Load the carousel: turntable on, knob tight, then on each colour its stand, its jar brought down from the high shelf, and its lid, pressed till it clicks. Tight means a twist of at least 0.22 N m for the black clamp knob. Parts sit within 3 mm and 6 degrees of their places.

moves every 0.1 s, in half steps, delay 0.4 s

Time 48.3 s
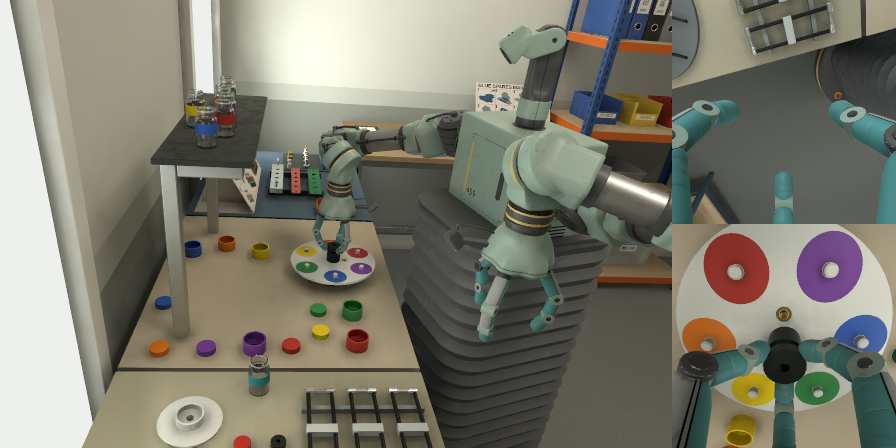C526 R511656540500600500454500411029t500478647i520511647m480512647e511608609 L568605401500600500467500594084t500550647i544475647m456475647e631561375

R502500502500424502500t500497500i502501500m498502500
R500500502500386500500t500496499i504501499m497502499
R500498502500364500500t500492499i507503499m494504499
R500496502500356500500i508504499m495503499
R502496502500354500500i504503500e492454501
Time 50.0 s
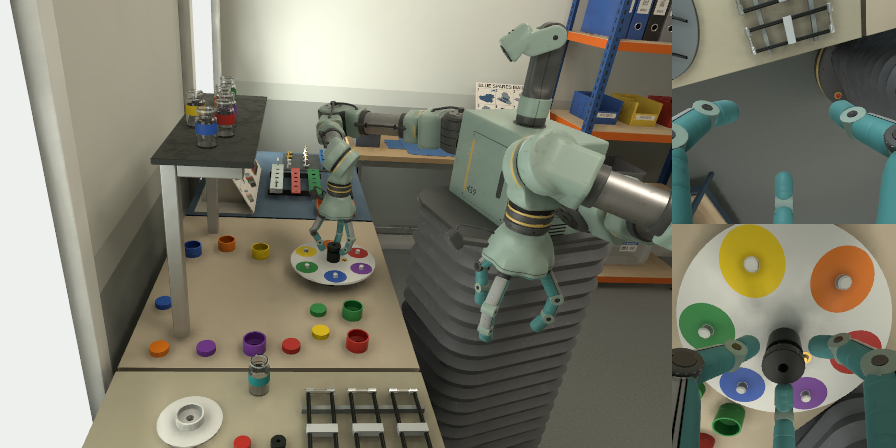C526 R510656540500600500590500543048t500468646i528516646m472516646e507588610 L568605401500600500467500594084t500550647i544475647m456475647e631560375

R500498502500354500500
R500498502500354500500
R500498502500352500500
R502498502500352502500
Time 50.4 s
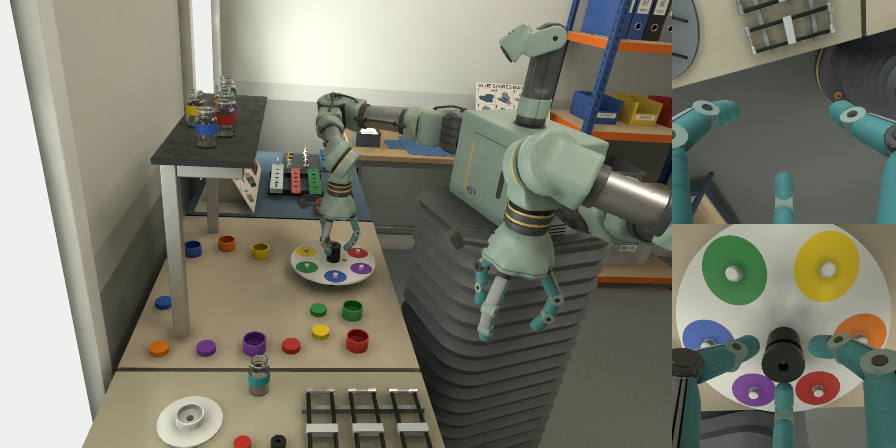C526 R511655540500600500529500596048t500468646i528516646m472516646e506582609 L568605401500600500467500594084t500550647i544475647m456475647e631561375

R502498502500352500500e496462484
R502498502500354500500
R500498502500354500500
R500496502500354500500
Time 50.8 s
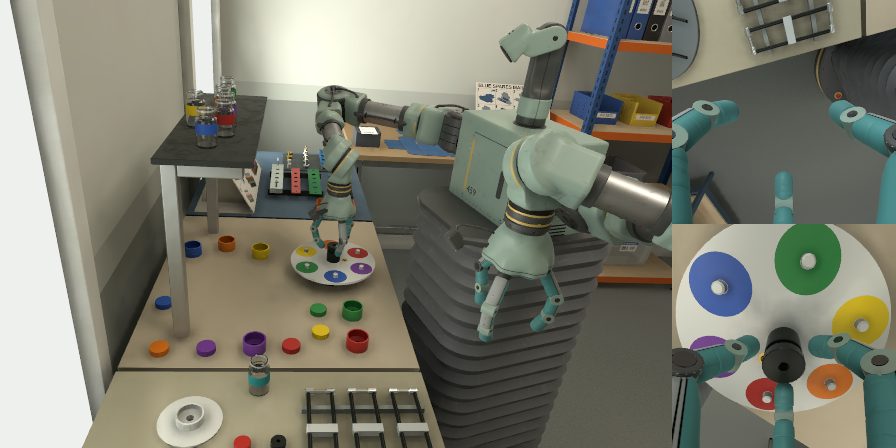C526 R510656540500600500449500586048t500468646i528516646m472516646e506577608 L568605401500600500467500594084t500550647i544475647m456475647e631561375

R502496502500352500500
R502498502500352500500
R502498502500352500500e497460476
R502498502502354502500
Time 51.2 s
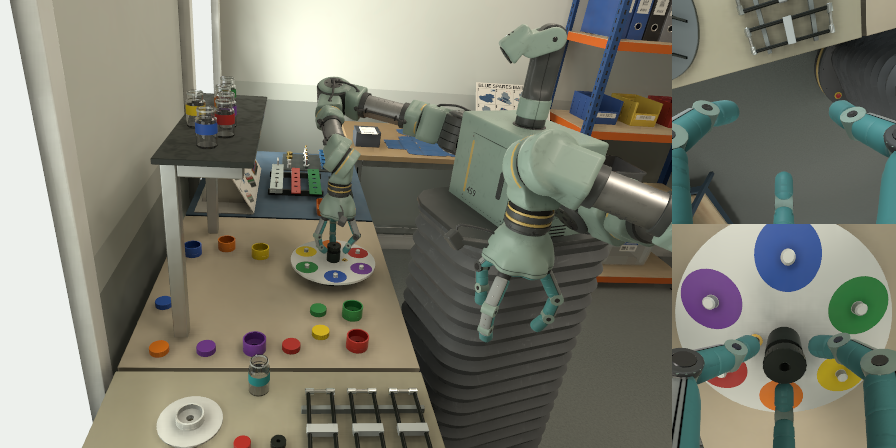C526 R510656540500600500402500521048t500468646i528516646m472516646e506571606 L568605401500600500467500594084t500550647i544475647m456475647e631561375

R500498502500368502500
R502498502500396500500
R500498502500432500500
R500498502500464500500
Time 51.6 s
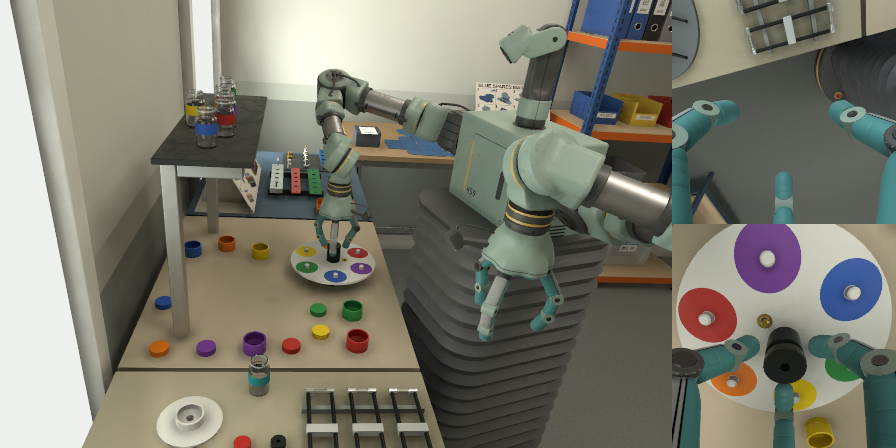C526 R511656540500600500419500442048t500468646i528516646m472516646e505564603 L568605401500600500467500594084t500550647i544475647m456475647e631561375

hold
R502498502
hold
hold
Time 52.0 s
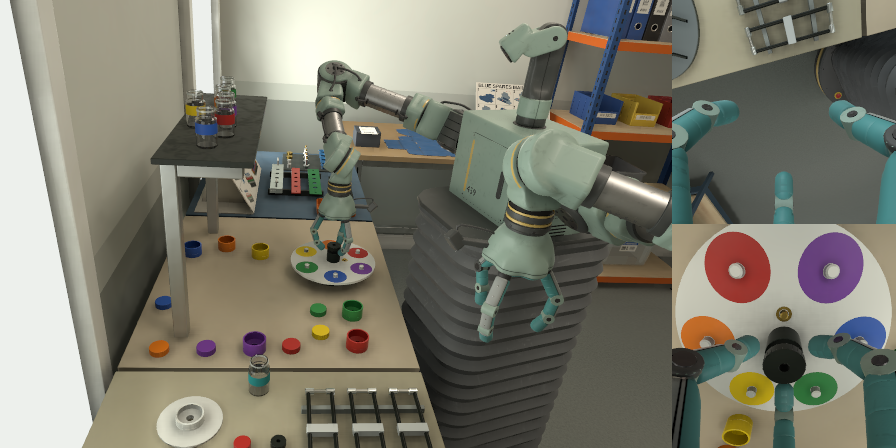C526 R510656540500600500462499407048t500468646i528516646m472516646e505561601 L568605401500600500467500594084t500550647i544475647m456475647e631561375

Rt500504500i496498500m504498500
hold
Rt500504500i496498500
Rt500504500i496498500m504498500
Rt500504500i497498500m504498500
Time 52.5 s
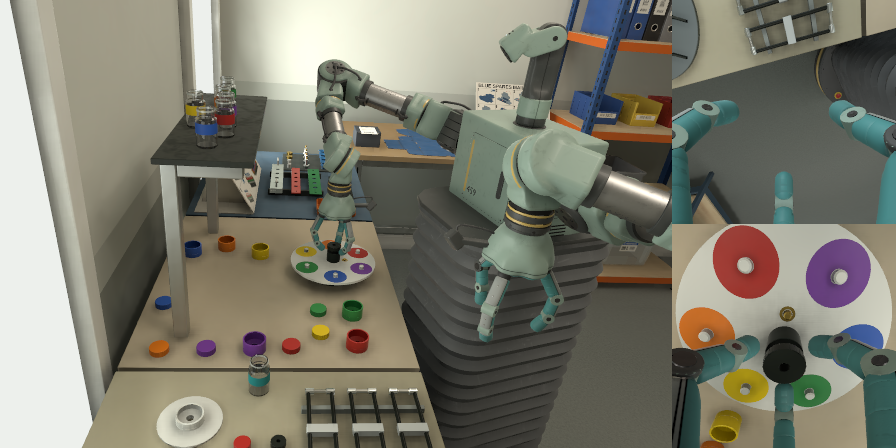C526 R510656540500600500466499406047t500469646i527516646m473516646e505561601 L568605401500600500467500594084t500550647i544475647m456475647e631561375

Rt500504500i497498500m504498500
Rt500504500i496498500m504498500
Rt500504500i496498500m499500500
Rt500499500i500499500m500499500
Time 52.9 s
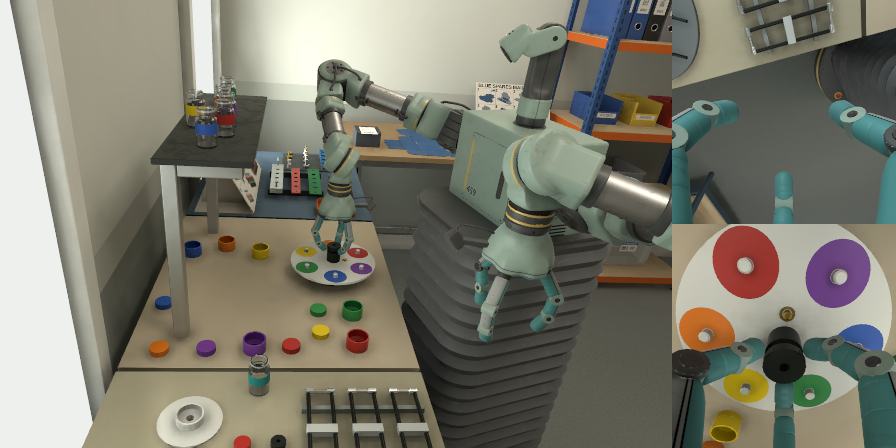C526 R510656540500600500466499406036t500474646i522513646m478513646e505561601 L568605401500600500467500594084t500550647i544475647m456475647e631561375

Rt500505498i494496497m508495497
Rt500510496i488493494m515491494
Rt500509496i489494495m513493494
R502498502500512500500t500510496i488493494m513492494
R502496502500534500500
R502496502500568500500
R502498502500604500500
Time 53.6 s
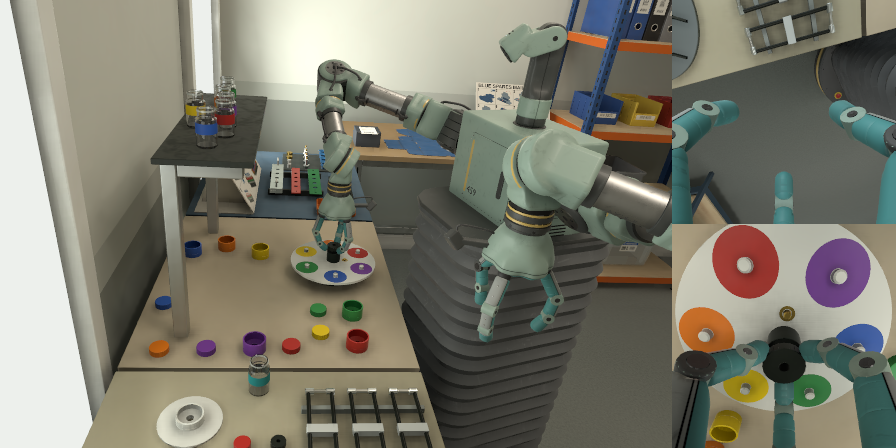C526 R510656540500600500466499406029t500478646i520512646m480512646e505561601 L568605401500600500467500594084t500550647i544475647m456475647e631561375

R502498502500632500500
R502498502498646500500
R502498502498652500500
R502498502498654500500t500511495i486493493m514491492
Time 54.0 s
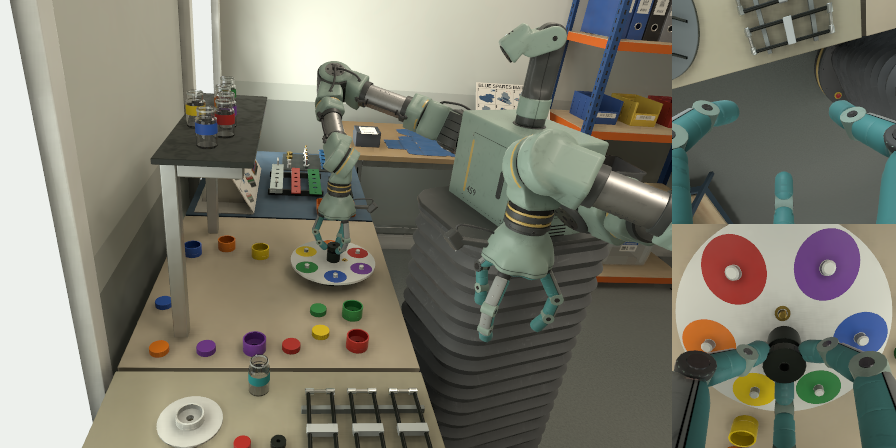C526 R510656540500600500439500421029t500478646i520511646m480512646e505563602 L568605401500600500467500594084t500550647i544475647m456475647e631561375

R502498502500654500500t500512494i484492492m516490491
R502498502500654500500t500514494i482491491m518489491
R502496502500654500500e501532510
R500496502498654500500
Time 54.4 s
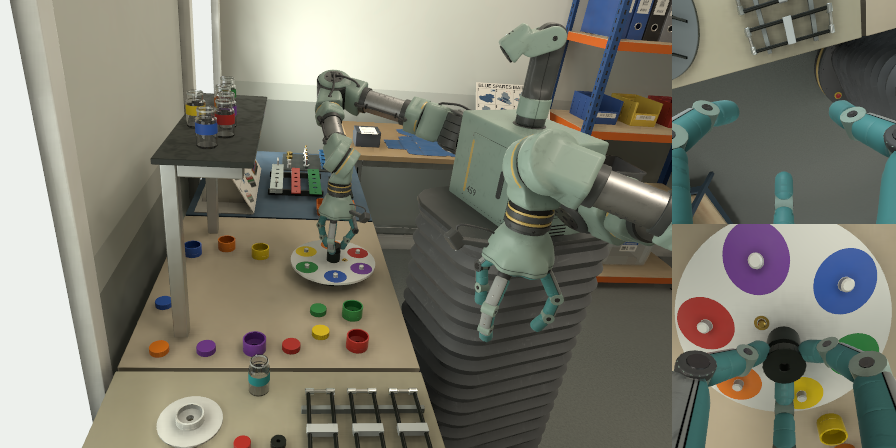C526 R510656540499600500400499492029t500478646i520511646m480512646e505570605 L568605401500600500467500594084t500550647i544475647m456475647e631561375

R500496502498654500500
R500498502498654500500
R500498502500654500500
R500498502500654500500
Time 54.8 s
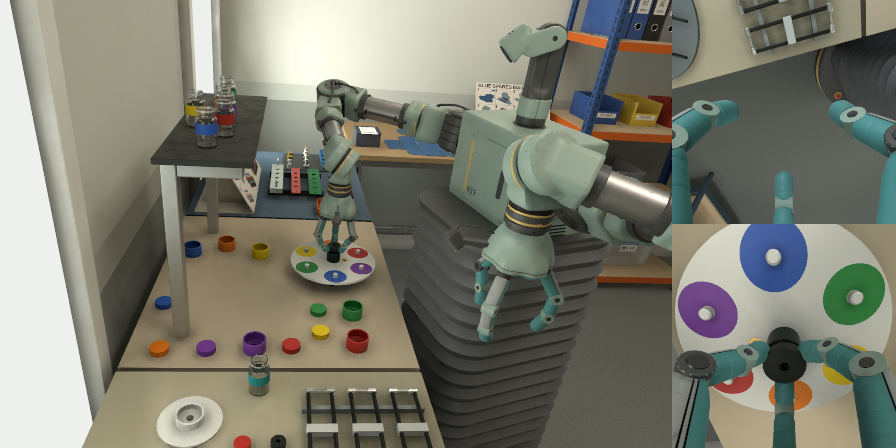C526 R511656540500600500429500570029t500478646i520511646m481512646e506575607 L568605401500600500467500594084t500550647i544475647m456475647e631561375

R500498502500654500500
R500498502500654500500
R500498502500654502500e503532506
R502498502500654500500
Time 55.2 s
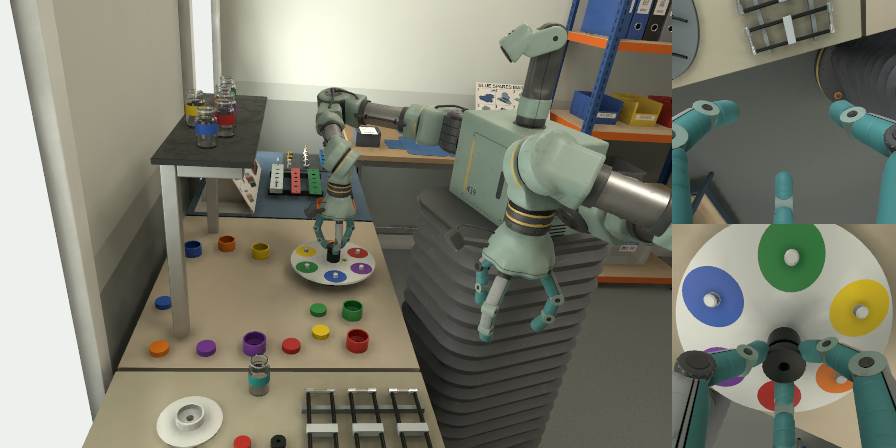C526 R511656540500600500507500600029t500478646i520511646m481511646e506582609 L568605401500600500467500594084t500550647i544475647m456475647e631561375

R502498502500654502500
R502498502498654500500
R503498504498654500500
R503498504498654500500
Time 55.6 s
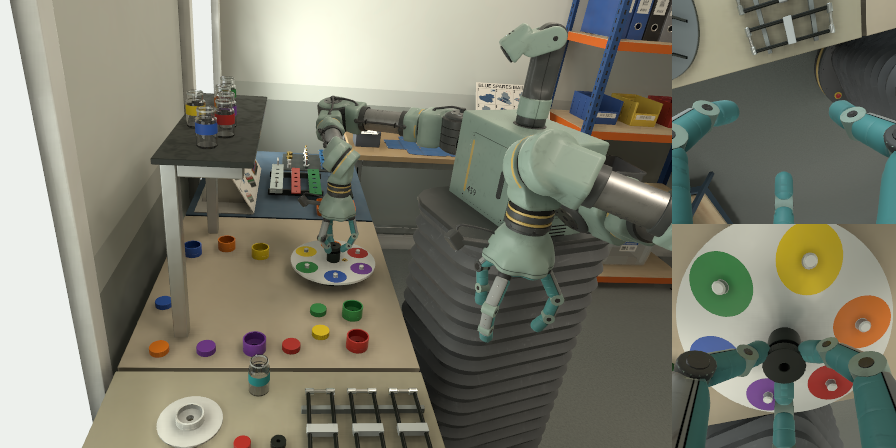C526 R510656540500600500581500559029t500478646i519511646m480512646e507588610 L568605401500600500467500594084t500550647i544475647m456475647e631561375

R503498504500654500500
R502498502500654500500
R502498502500654500500e506536497
R502498502500654500500
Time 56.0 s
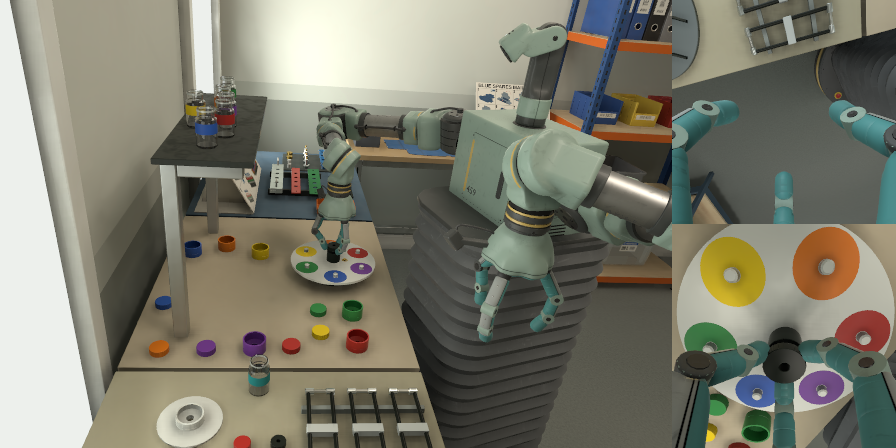C526 R510656540499600499597500477029t500478646i519511646m480512646e508594611 L568605401500600500467500594084t500550647i544475647m456475647e631561375

R502498502500654500500
R502498502498654500500
R502498502498638500500
R502498502498608500500
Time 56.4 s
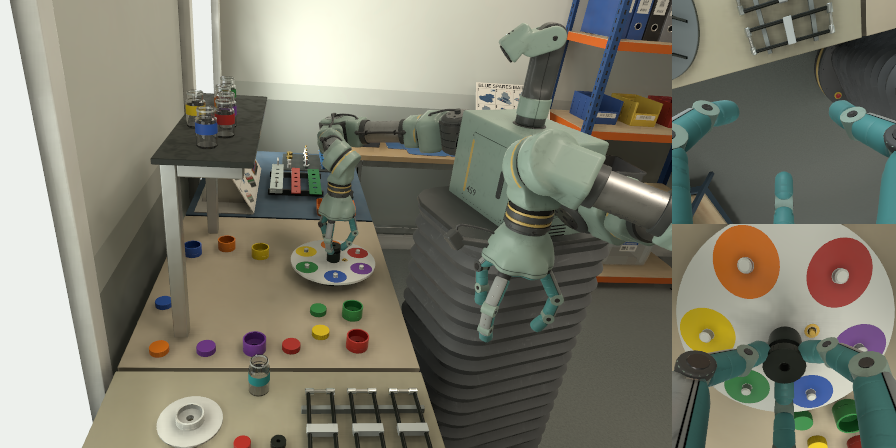C526 R510656540499600500546500411029t500478646i519511646m480512646e510600610 L568605401500600500467500594084t500550647i544475647m456475647e631560375

R502498502500572500500t500511495i485493493m515491492
R502498502500538500500t500509496i487494494m512493494
hold
hold
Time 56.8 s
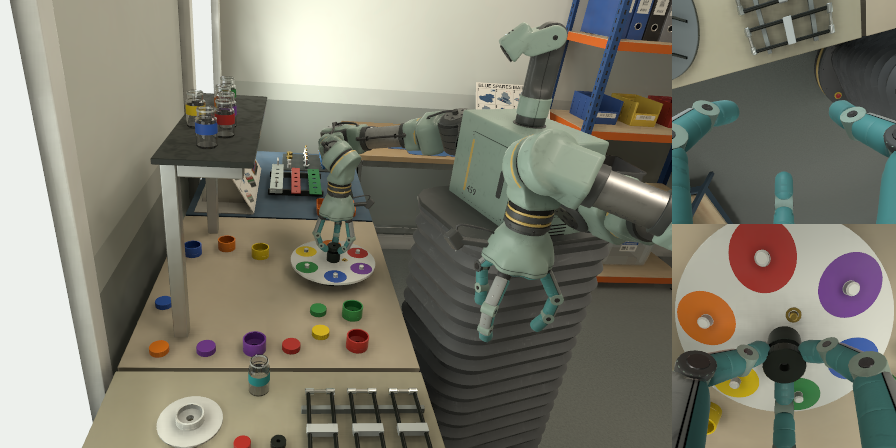C526 R510656540499600500469500405029t500478646i519511646m480512646e511607610 L568605401500600500467500594084t500550647i544475647m456475647e631560375

hold
hold
R502498502500494500500t500505498i494497497m506496497
R502498502500482500500t500499500i499500500m501500500
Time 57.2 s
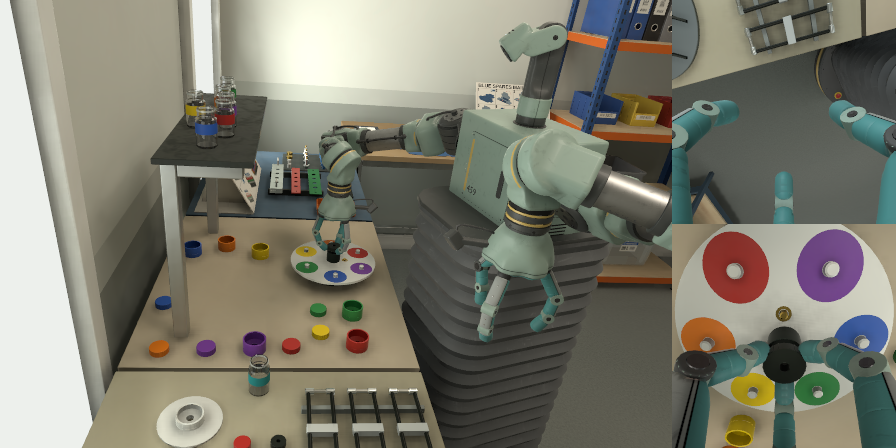C526 R510656540499600500454500411029t500478646i520511646m480512646e512608609 L568605401500600500467500594084t500550647i544475647m456475647e631560375

R502498502500444502500t500498500i501501500m499501500
R500498502500402502500t500497500i502501500m498501500
R502498502500370500500t500497500i504501500m497502500
R502498502502356500500t500494500i506502500m495503500
R502498502502352500500i506502500m495503500
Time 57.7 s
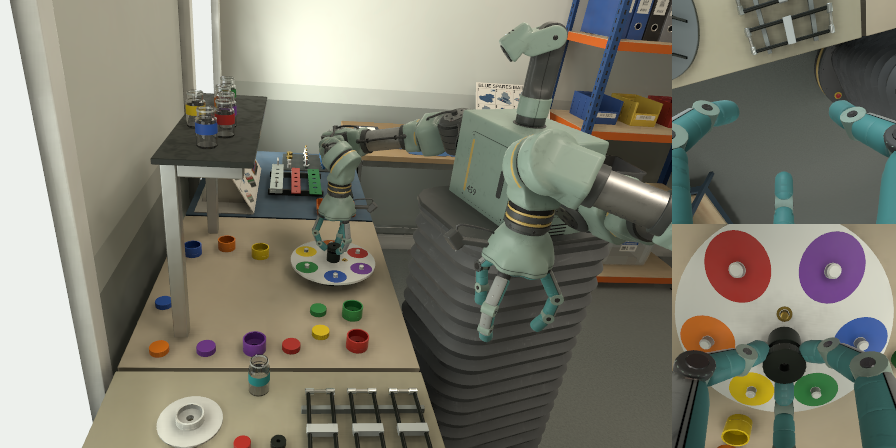C526 R510656540499600500469500405033t500476646i520513646m478513647e511607610 L568605401500600500467500594084t500550647i544475647m456475647e631560375

R500498502502352500500t500496500i504502500
R500496502500352500500
R502496502500352500500
R502496502500352500500e492458497
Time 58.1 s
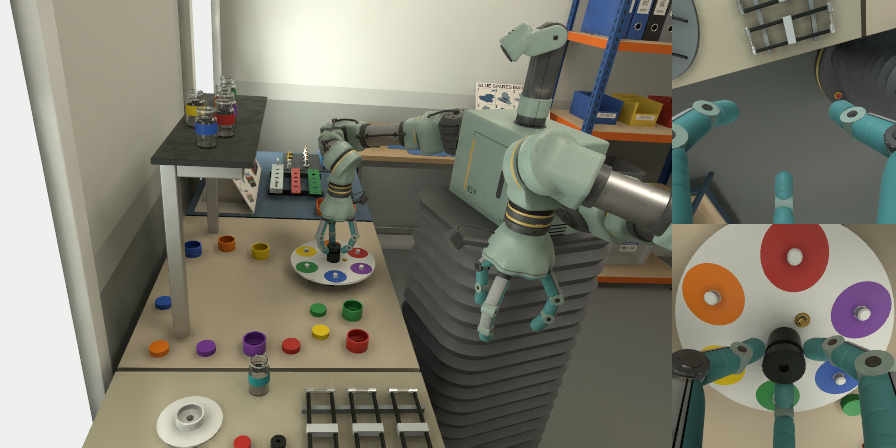C526 R511656540499600500537500407042t500471646i525515646m475515646e510601610 L568605401500600500467500594084t500550647i544475647m456475647e631560375

R502498502502352500500
R500498502502352500500t500499500
R502498502502350500500
R502498502500350500500
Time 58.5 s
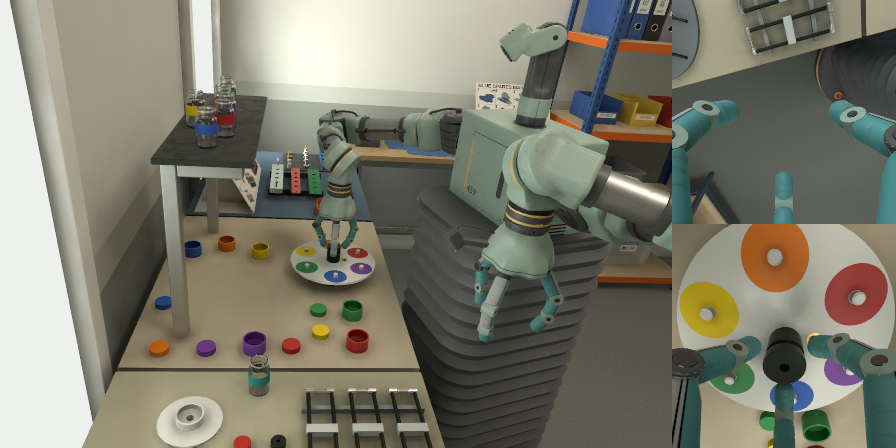C526 R511656540499600500594501465046t500469646i527516646m473516646e509595611 L568605401500600500467500594084t500550647i544475647m456475647e631560375

R502498502500350500500
R502498502500352500500
R502496502500352500500e493458491
R502496502500352500500
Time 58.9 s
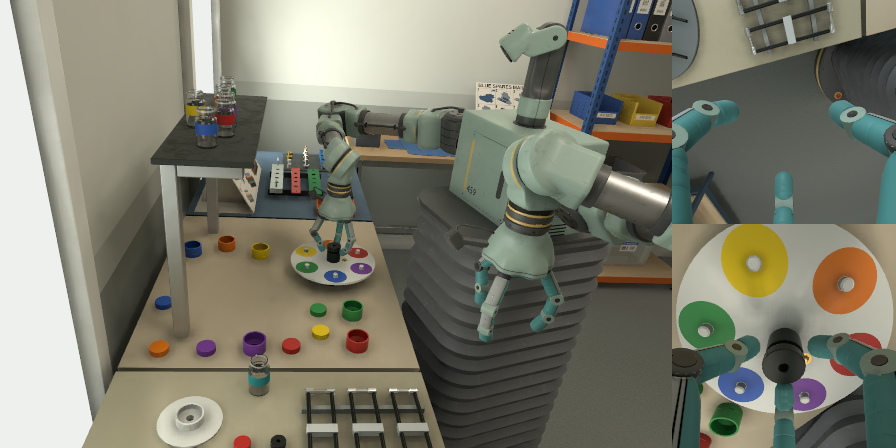C526 R510656540499600500589500546047t500468646i527516646m473516646e507589610 L568605401500600500467500594084t500550647i544475647m456475647e631560375

R500498502500352500500
R500498502500352500500
R500498502500352500500
R502498502500350500500
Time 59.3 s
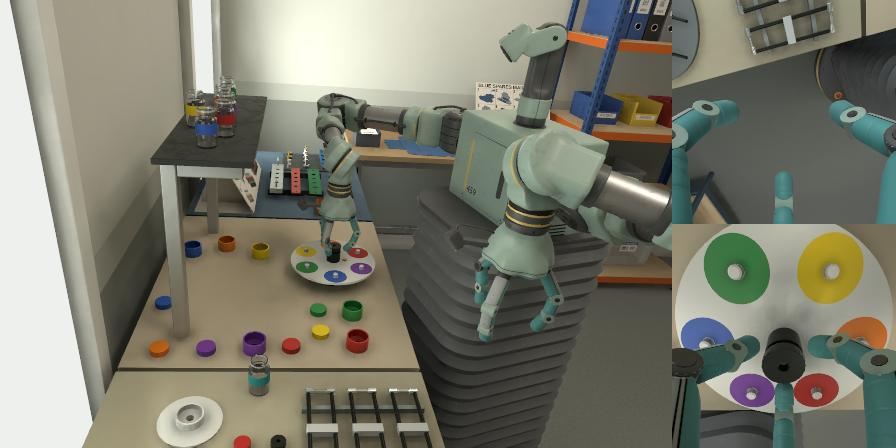C526 R511656540500600500525500597047t500468646i527516646m473516646e506582609 L568605401500600500467500594084t500550647i544475647m456475647e631561375

R502498502500350502500
R502498502500350502500e495462480
R502498502500352500500
R500496502502352500500
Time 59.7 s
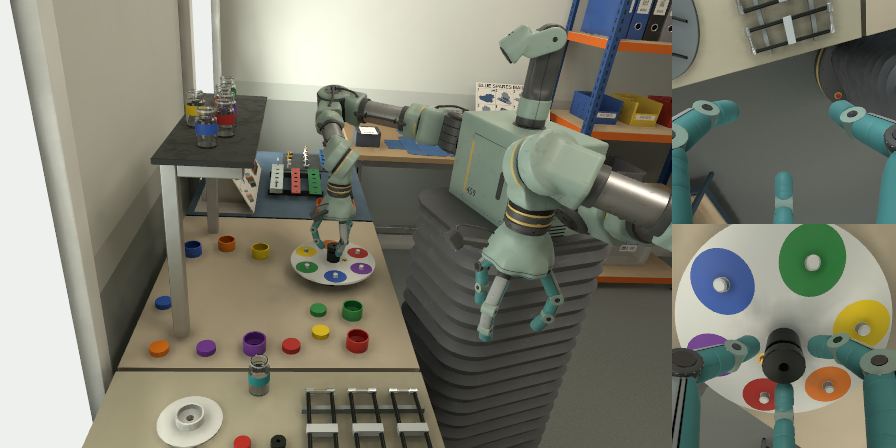C526 R510656540500600500445500584047t500468646i527516646m473516646e506577608 L568605401500600500467500594084t500550647i544475647m456475647e631561375

R500498502502352500500
R500498502500352500500
R502498502500352500500
R502498502500352500500
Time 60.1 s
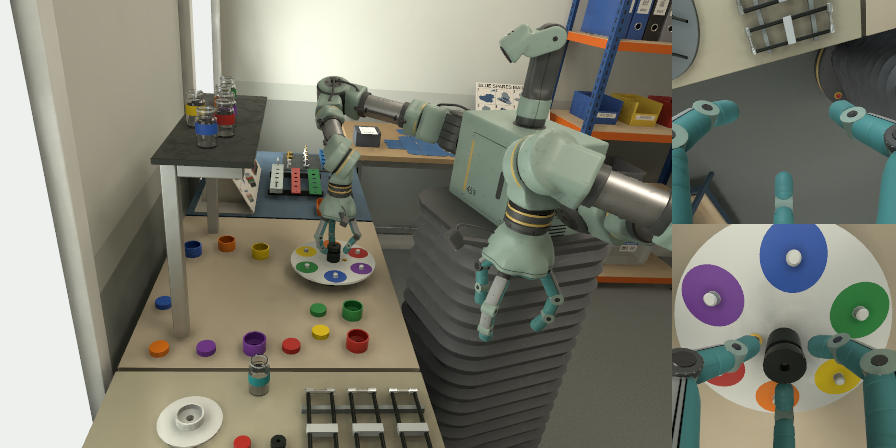C526 R511656540500600500401500515047t500468646i527516646m473516646e505571605 L568605401500600500467500594084t500550647i544475647m456475647e631561375

R502496502500356502500e498460474
R502498502500380500500
R502498502502410500500
R500498502500448500500
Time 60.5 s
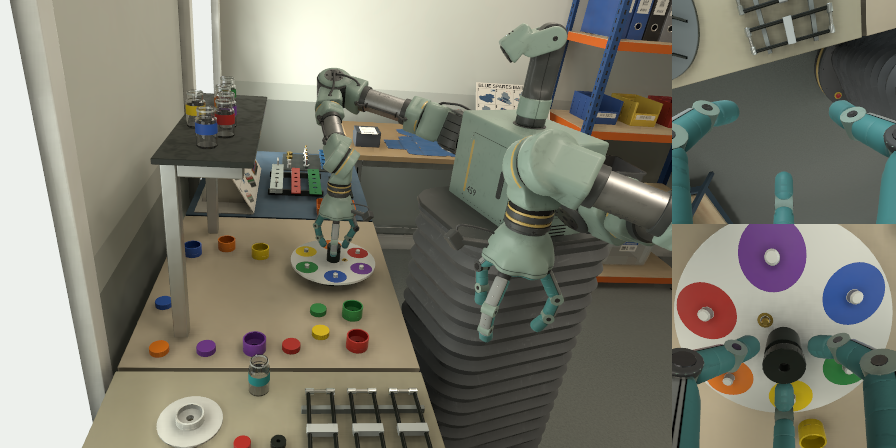C526 R510656540500600500422499437047t500468646i527516646m473516646e505565603 L568605401500600500467500594084t500550647i544475647m456475647e631561375

hold
R500498502500492500500
R502498502
R502498502
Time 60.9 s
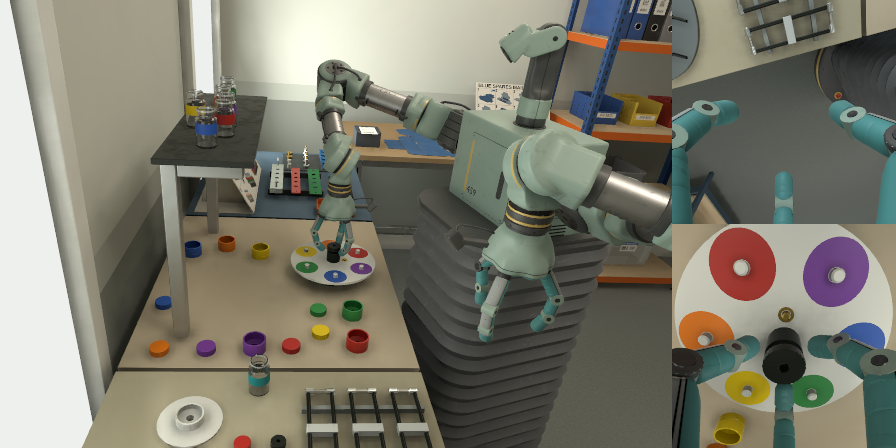C526 R511656540500600500470500405047t500468646i527516646m473516646e505560600 L568605401500600500467500594084t500550647i544475647m456475647e631561375

hold
Rt500504500i496498500m504497500
hold
hold
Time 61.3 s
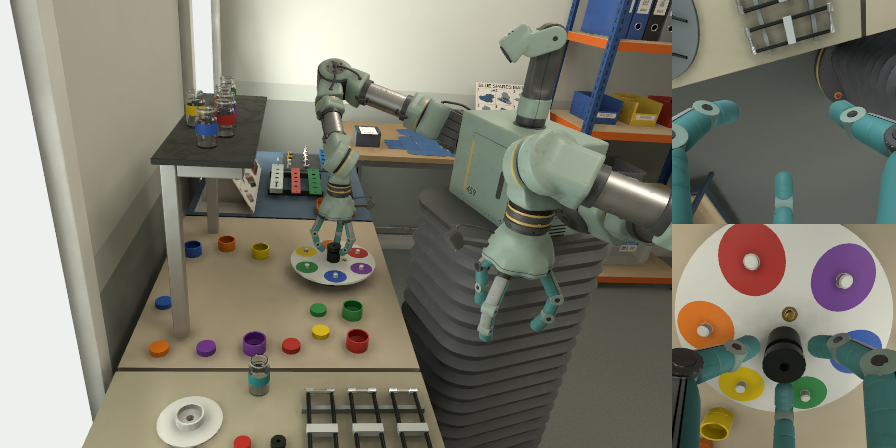C526 R510656540500600500473500404047t500468646i527516646m473516646e505560600 L568605401500600500467500594084t500550647i544475647m456475647e631561375

Rt500504500i497498500m504498500
Ri497498500m504498500
Rt500504500i497498500m504498500
Rt500504500i497498500m504498500
Ri496498500m500501500
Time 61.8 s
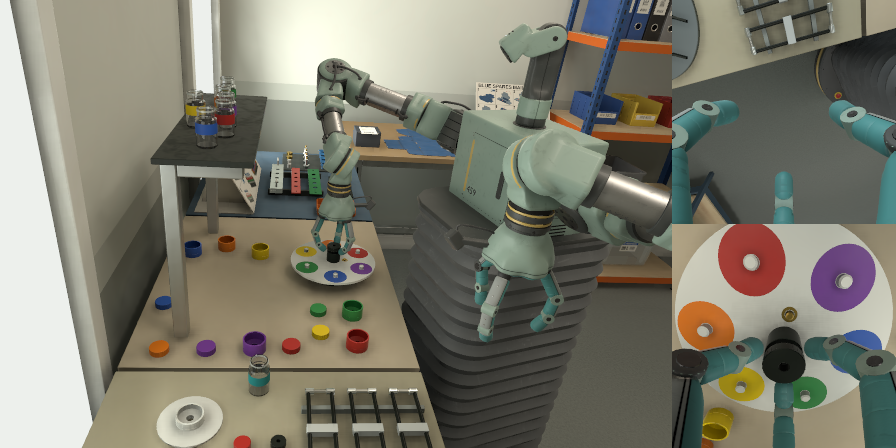C526 R510656540500600500473500404039t500472646i524514646m476513646e505560600 L568605401500600500467500594084t500550647i544475647m456475647e631561375

Rt500499500i499500500m502499499
Rt500506497i491495496m510494495
Rt500512495i485491492m518489491
Ri484491492m517490492
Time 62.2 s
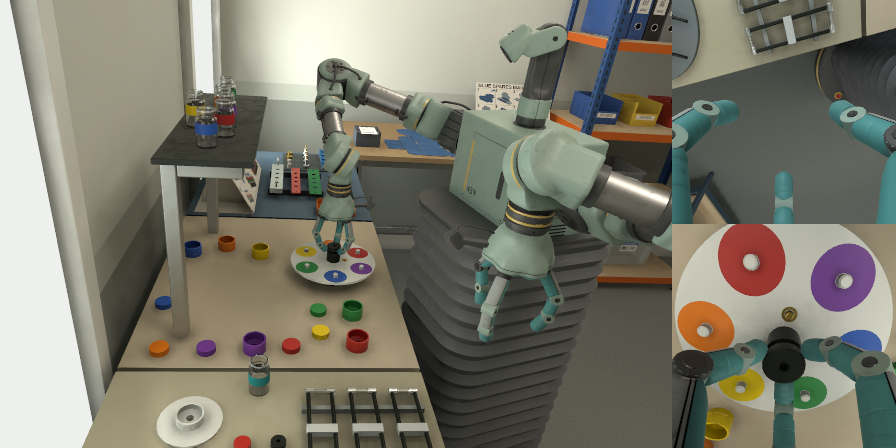C526 R510656540500600500473500404032t500476646i521512647m479512647e505560600 L568605401500600500467500594084t500550647i544475647m456475647e631561375

R502498502500512500500
R502498502500534500500
R502498502500570500500t500512495i485491492m516490492
R502498502498608500500i484491492
R502498502498636500500m516489491
R502498502498650500500t500513495i483491492m517489491
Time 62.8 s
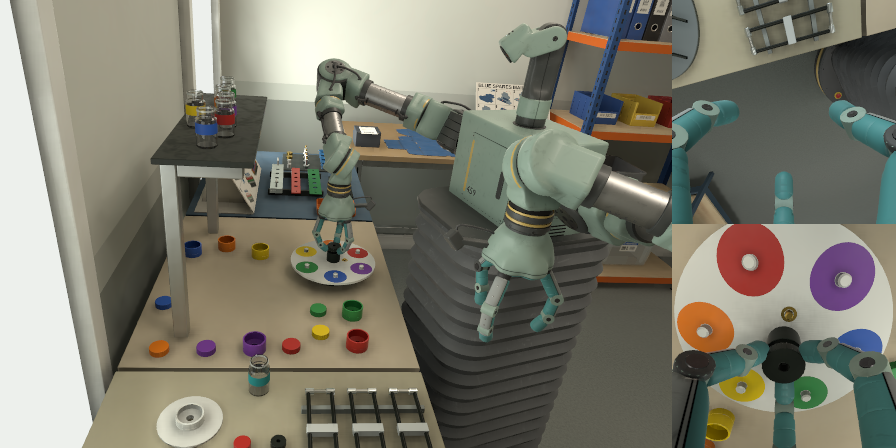C526 R510656540500600500467500406029t500478646i520511646m481512646e505561600 L568605401500600500467500594084t500550647i544475647m456475647e631561375

R502498502500654500500t500514494i482490491m518488490
R502498502500656500500t500515493i480489489m520487488
R502498502500658500500t500516492i479488488m521486487
R502498502498658500500m521486488
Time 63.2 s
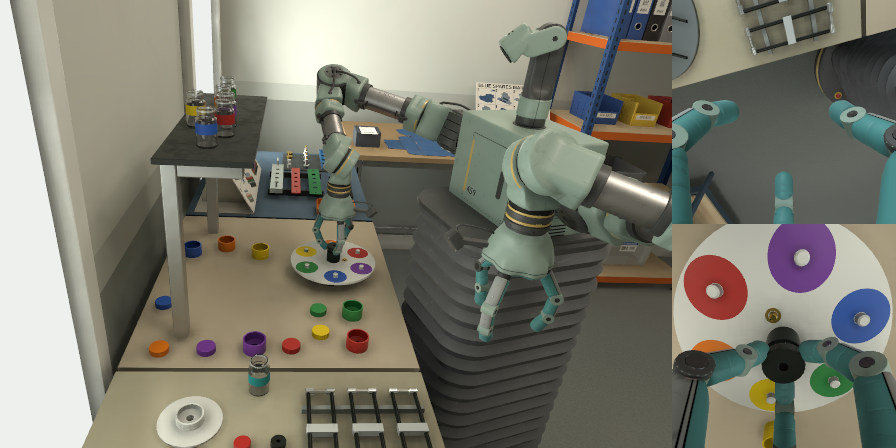C526 R510656540500600500416500446028t500478646i520511646m481512646e505566603 L568605401500600500467500594084t500550647i544475647m456475647e631561375

R502498502498658500500t500516493
R502498502498658500500e504536512
R502498502500658500500
R502498500500658500500
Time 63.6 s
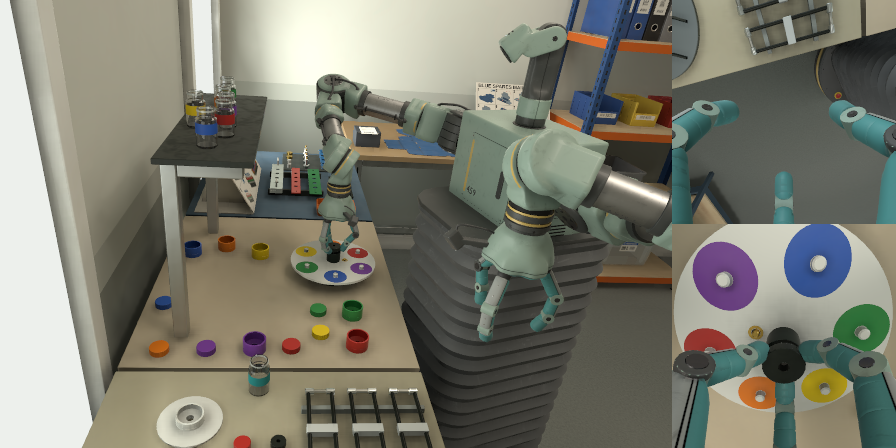C526 R510656540500600500405500531028t500478645i519511646m482512646e505572606 L568605401500600500467500594084t500550647i544475647m456475647e631561375

R502498500500658500500
R502498500500658502500
R502498502500656502500
R500498502500656502500
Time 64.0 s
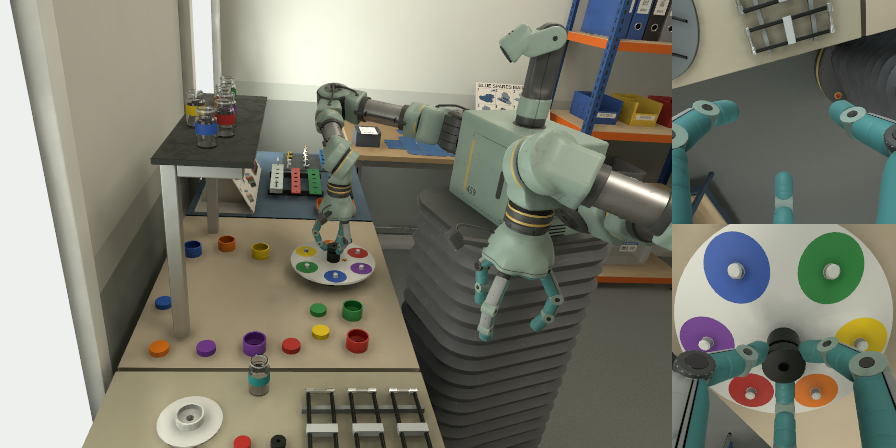C526 R510656540500600500463500593028t500478646i520511646m482512646e506578608 L568605401500600500467500594084t500550647i544475647m456475647e631561375

R500498502498658500500e505532507
R500498502498658500500i479489489m520485488
R500498502498658500500
R500498502500658500500
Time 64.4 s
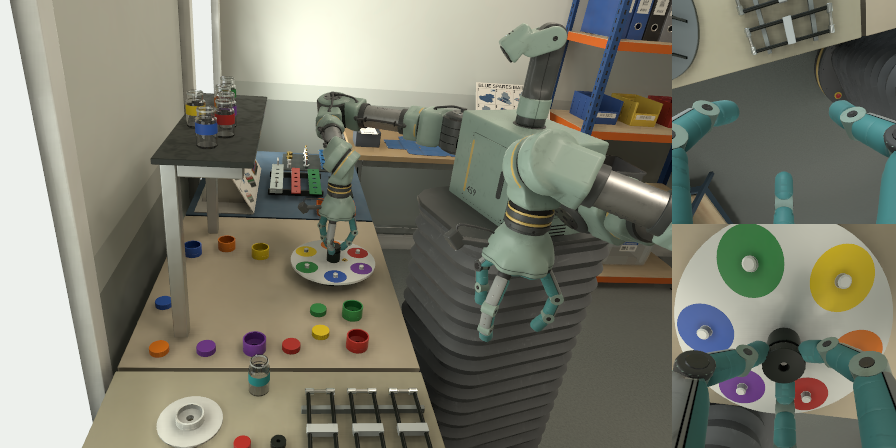C526 R511656540499600500548500588028t500478646i520511646m482512646e507585609 L568605401500600500467500594084t500550647i544475647m456475647e631561375

R500498502500658500500
R500498502500658500500
R500498502500658500500
R500498502498658500500
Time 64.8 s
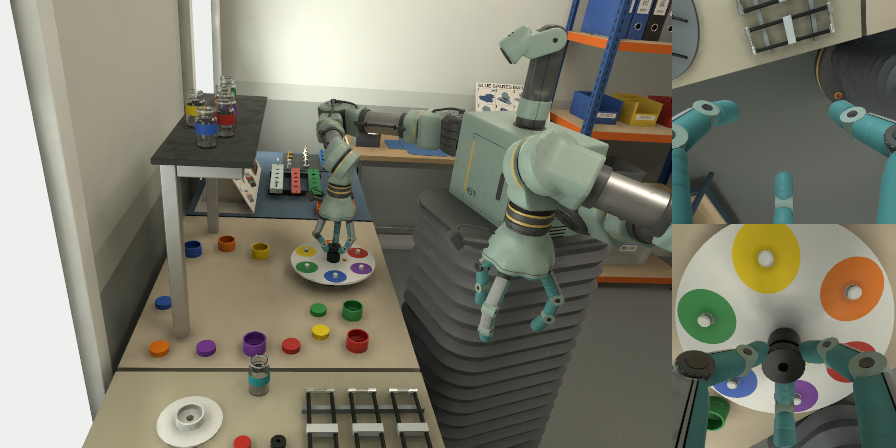C526 R511656540500600500598501518028t500478646i519511646m481511646e508590610 L568605401500600500467500594084t500550647i544475647m456475647e631561375

R502498502498658500500
R502498502500658500500
R502498502500658500500
R502498502500656500500
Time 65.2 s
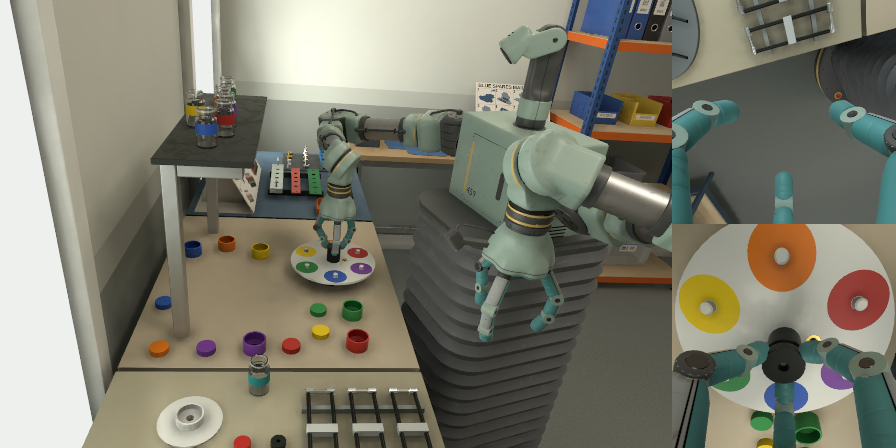C526 R510656540500600500576500435028t500478646i519512646m482511646e509597610 L568605401500600500467500594084t500550647i544475647m456475647e631561375

R503498504498636500500
R503498504498598500500
R503498504500558500500
hold
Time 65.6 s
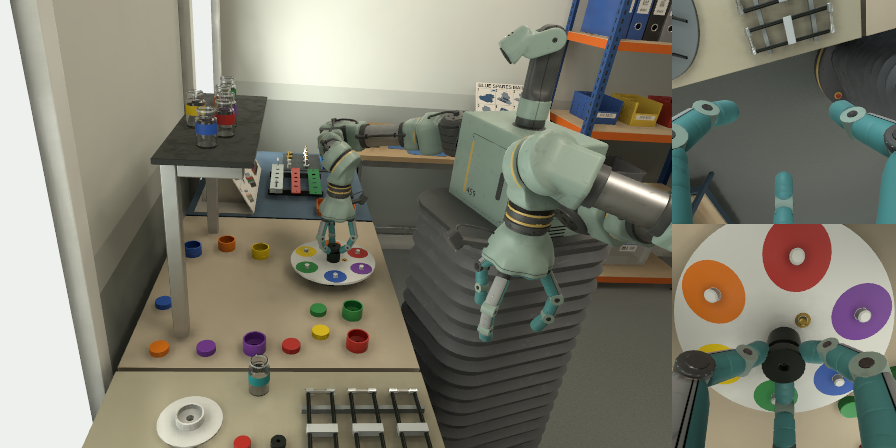C526 R510656540499600500498500400028t500478646i519511646m482511646e510605610 L568605401500600500467500594084t500550647i544475647m456475647e631561375

R502498502500510500500
hold
hold
hold
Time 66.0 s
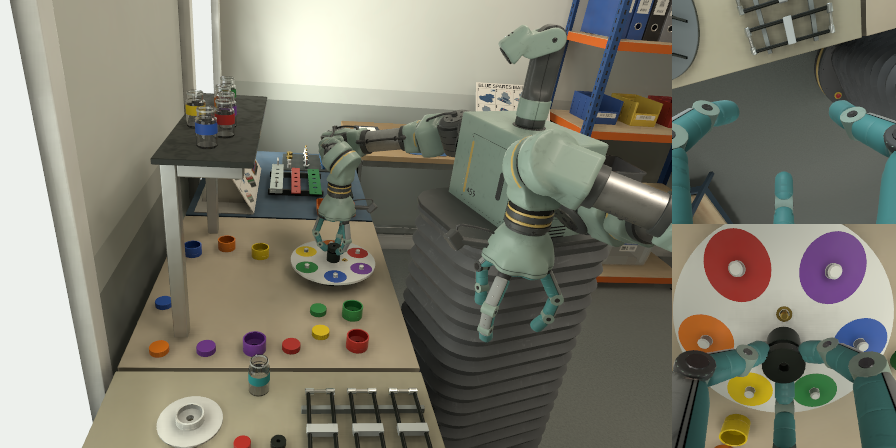C526 R510656540499600500455500411028t500478646i519511646m482512646e511608609 L568605401500600500467500594084t500550647i544475647m456475647e631561375

R502498502500494500500t500508497i489494496m510492495
R502500502500482500500t500499500i499500500m501500500
R502500502500446500500t500498500i501501500m499501500
R502500502500406500500t500497500i502501500m498502500
R500498502500374500500t500497500i503501500m498502500
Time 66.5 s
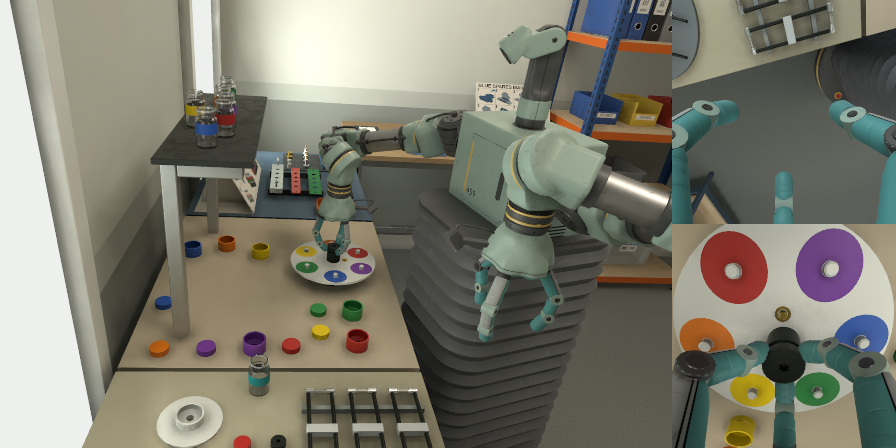C526 R510656540499600500454499411028t500478646i519511646m482511646e511609609 L568605401500600500467500594084t500550647i544475647m456475647e631561375

R500496502500360500500t500494500i506502500m494504500e490452503
R500496502500358500500t500494500m494503500
R502496502500356500500t500496500
R502498502502356500500i502501500
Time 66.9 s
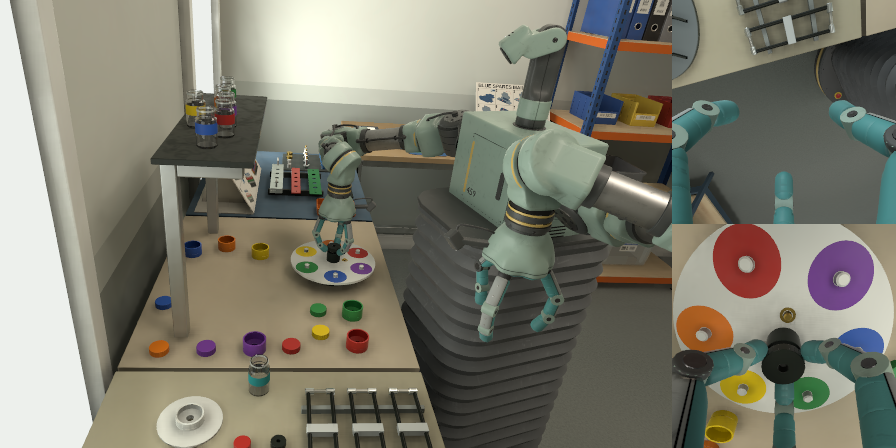C526 R511657540499600500485500401034t500475646i521513646m479513647e510605610 L568605401500600500467500594084t500550647i544475647m456475647e631561375

R502498502502356500500m499500500
R502498502500356500500
R502498502500356500500
R503498504500356500500
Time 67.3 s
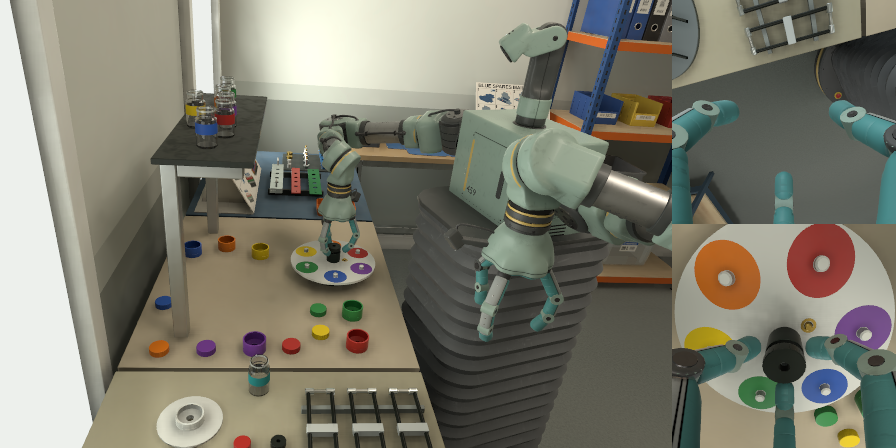C526 R510656540500600500561500421045t500469646i526515646m473516647e509598610 L568605401500600500467500594084t500550647i544475647m456475647e631561375

R502496502500360500500
R502496502500384500500
R500496502500414500500
R502498502500448500500
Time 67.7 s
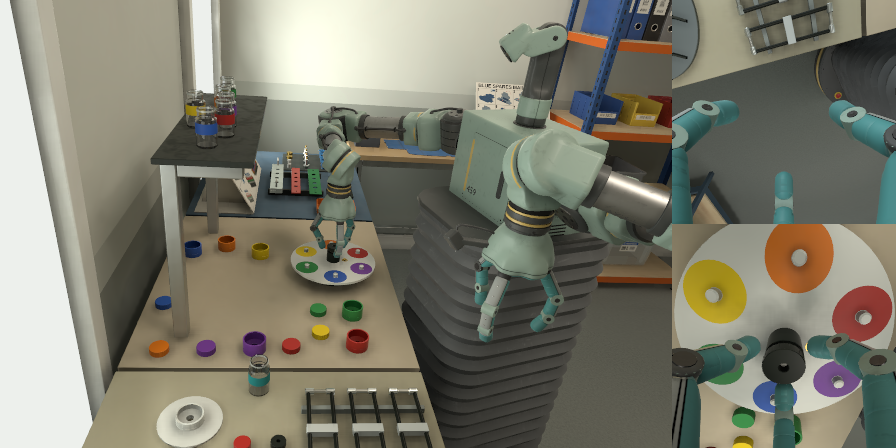C526 R510656540500600500599500489046t500469646i527515646m473516647e508592610 L568605401500600500467500594084t500550647i544475647m456475647e631561375

hold
hold
hold
hold
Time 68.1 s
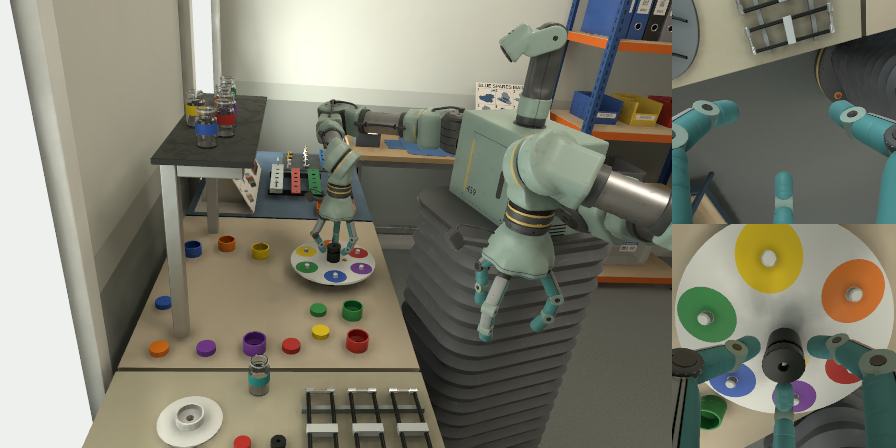C526 R510656540500600500587500550046t500469646i527515646m473516647e507588610 L568605401500600500467500594084t500550647i544475647m456475647e631561375

Rt500503500i497498500m504498500
Ri496498500
R500498502t500504500m504497500
Rt500504501i496498500m504497500
Ri496498500m504497500
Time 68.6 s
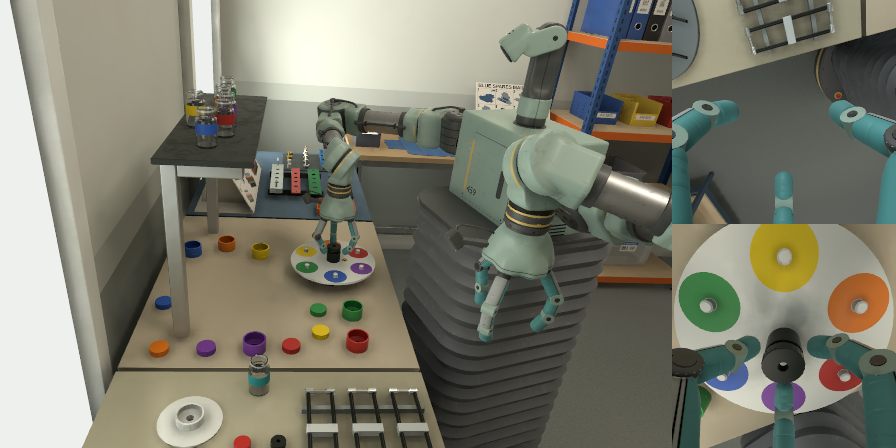C526 R511656540500600500583500556046t500469646i527515646m473516647e507588610 L568605401500600500467500594084t500550647i544475647m456475647e631561375

Rt500504500i496498500m504498500
Rt500505500i496498500m504498500
Rt500503500i501500500m501500500
Rt500507497i492495496m509495496
